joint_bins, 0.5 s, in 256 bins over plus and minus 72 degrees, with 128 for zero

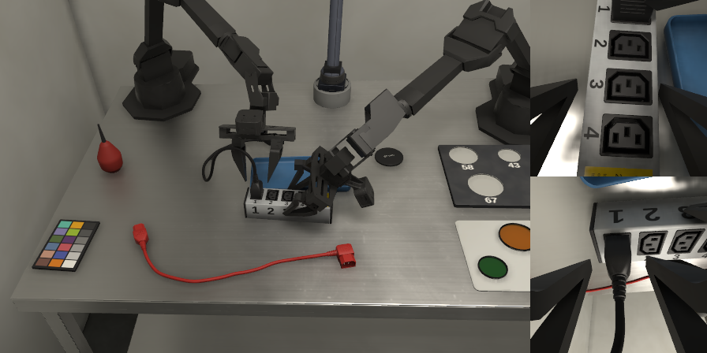R joints 53 24 90 -29 50 65, 435 -107 83, 50 2 -87, -6 100 -1, 44. L joints 45 44 67 38 43 115, 449 -35 37, 5 -64 -76, -100 -6 -1, 66. Camera 1181 110 762, -73 -19 -66, -20 98 -6

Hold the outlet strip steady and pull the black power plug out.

128 128 128 128 128 128 172 129 131 126 129 126 127 176
